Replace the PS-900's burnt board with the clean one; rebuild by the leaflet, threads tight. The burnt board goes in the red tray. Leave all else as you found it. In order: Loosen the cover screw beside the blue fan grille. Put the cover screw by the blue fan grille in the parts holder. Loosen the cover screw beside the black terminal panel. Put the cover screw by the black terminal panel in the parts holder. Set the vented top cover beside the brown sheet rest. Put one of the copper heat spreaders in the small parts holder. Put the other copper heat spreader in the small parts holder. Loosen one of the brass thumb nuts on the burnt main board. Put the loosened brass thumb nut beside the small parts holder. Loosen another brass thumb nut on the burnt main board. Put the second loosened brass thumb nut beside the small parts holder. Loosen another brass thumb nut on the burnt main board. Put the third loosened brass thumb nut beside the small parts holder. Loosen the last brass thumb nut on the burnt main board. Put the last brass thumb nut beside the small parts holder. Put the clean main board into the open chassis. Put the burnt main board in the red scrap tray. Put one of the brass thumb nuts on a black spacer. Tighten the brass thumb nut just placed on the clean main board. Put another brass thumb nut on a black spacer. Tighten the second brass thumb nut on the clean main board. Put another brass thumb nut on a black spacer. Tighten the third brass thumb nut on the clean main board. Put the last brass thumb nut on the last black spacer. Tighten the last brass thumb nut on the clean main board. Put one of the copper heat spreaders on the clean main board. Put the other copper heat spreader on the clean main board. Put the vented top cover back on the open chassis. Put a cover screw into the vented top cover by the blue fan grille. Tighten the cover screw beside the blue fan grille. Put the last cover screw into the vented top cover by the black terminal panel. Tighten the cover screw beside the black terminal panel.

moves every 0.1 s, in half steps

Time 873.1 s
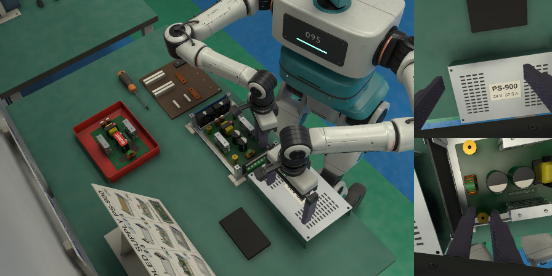C555 R518811463500600500472500596024e461746511 L532782396500600500442500582128e606717403

R500500500502380499500
R500500500500380500500
R500500500500382500500
R500500500500382500500
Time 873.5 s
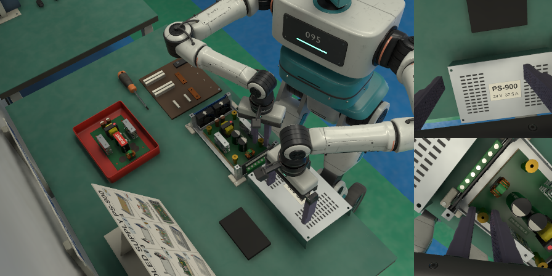C555 R518811463500600500407500537024e461745511 L532782396500600500442500582128e606717403

R500500500500380500500
R500500500500380500500
R500500500500390500476
R500500500500430500500
